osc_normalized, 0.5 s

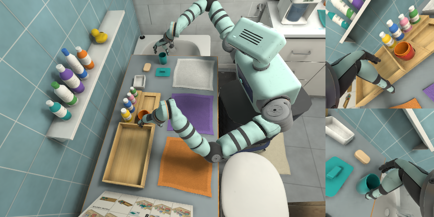R 528 -405 888, 0 0 -100, 88 -48 0, 73, tips 13 -3 105, 18 82 106, 3 82 105. L 667 117 939, 2 2 -100, -96 28 -1, 78, tips 12 7 104, 17 -82 106, 3 -85 105. Base. Camera 588 478 1693, 1 -50 -86, -98 18 -11

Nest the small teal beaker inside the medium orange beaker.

[0.001, 0.001, -0.044, 0.000, 0.000, 0.000, -0.84, 0.000, -0.007, 0.000, 0.000, 0.000, 0.000, 0.000, 0.000, 0.000, -0.175, 0.505, 0.026, -0.014, 0.013, 0.066, -0.94, 0.000, 0.000, 0.000, 0.000, 0.000, 0.000, 0.000, 0.000, 0.000, 0.000, 0.000, 0.000]
